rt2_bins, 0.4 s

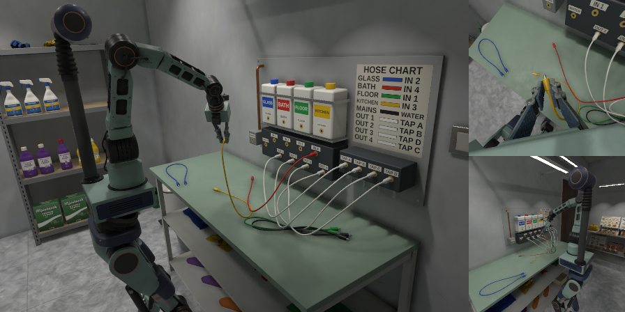R 468 0 322, 32 37 -87, 74 -68 -1, 14. Base. Camera -203 -1215 700, 48 82 -32, 85 -53 -6

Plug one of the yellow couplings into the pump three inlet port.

0 163 85 127 127 128 71 241 128 128 128
